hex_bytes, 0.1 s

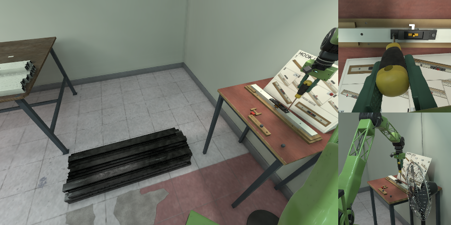R 686 480 644, 0 100 0, -55 0 84, 31. Camera 1519, 0 71 71, 100 0 0

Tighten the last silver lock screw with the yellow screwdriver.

8007E78008058019F8FEF
